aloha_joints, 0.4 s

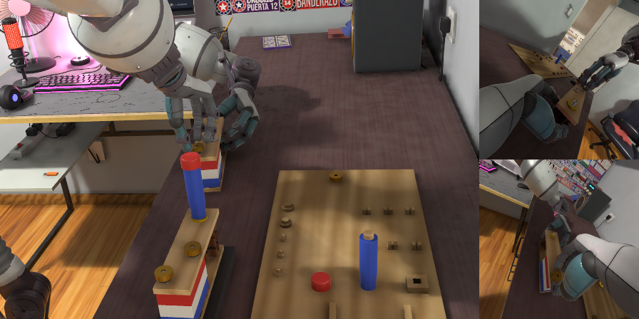R joints 109 31 -128 117 43 -30 58, 546 35 122, 0 -2 -100, 54 84 -2, 34, tips 21 31 153, 33 85 154, 9 85 154. L joints 54 45 -67 65 142 -74 -34, 581 199 44, -69 -61 -38, -67 74 1, 38, tips 21 -27 153, 30 -85 154, 5 -88 154. Torso joints 549. Base. Camera 666 -1069 634, -2 89 -46, 100 -2 -10
[0.943, 0.783, -1.163, 1.142, 2.474, -1.291, -0.591, 0.32, 0.021, -0.027, 0.153, 0.030, -0.085, 0.154, 0.005, -0.088, 0.154, 1.901, 0.533, -2.238, 2.033, 0.746, -0.518, 1.010, 0.28, 0.021, 0.031, 0.153, 0.033, 0.085, 0.154, 0.009, 0.085, 0.154, 0.549, 0.000, 0.000, 0.000]

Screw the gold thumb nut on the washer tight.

[0.943, 0.783, -1.163, 1.145, 2.473, -1.288, -0.591, 0.20, 0.022, -0.039, 0.151, 0.030, -0.078, 0.152, 0.006, -0.084, 0.153, 2.130, 0.314, -2.563, 1.931, 1.083, -0.016, 0.606, 0.28, 0.021, 0.030, 0.153, 0.033, 0.085, 0.154, 0.009, 0.086, 0.154, 0.549, 0.000, 0.000, 0.000]
